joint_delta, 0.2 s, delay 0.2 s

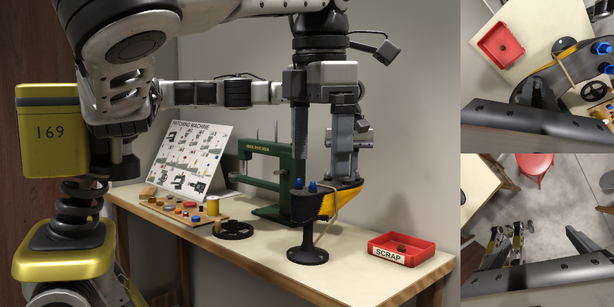R joints 6 107 15 123 -65 97 -144, 302 -354 327, 0 0 -100, 0 -100 0, 110. L joints 90 8 -88 47 -91 91 107, 583 76 192, 0 0 -100, -93 37 0, 17. Torso joints 384. Base. Camera 69 -850 426, 22 96 -17, 97 -23 -1

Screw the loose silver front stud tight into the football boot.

L501500497501501499009483 B500500500
